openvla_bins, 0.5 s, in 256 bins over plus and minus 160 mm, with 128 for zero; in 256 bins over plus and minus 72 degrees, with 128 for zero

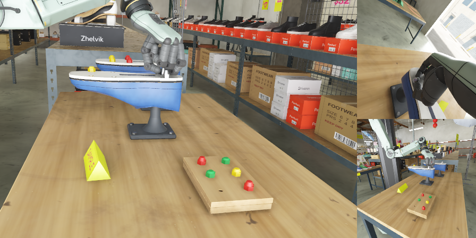R -41 -113 859, -6 95 29, 85 20 -49, 2, tips 17 41 128, 25 69 130, 8 54 76, -14 52 68. Base. Camera 297, 6 -96 -29

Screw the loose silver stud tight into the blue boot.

129 123 127 130 100 120 6 121 114 134 127 141 135 128 128 128 128 128 128 128 128 128
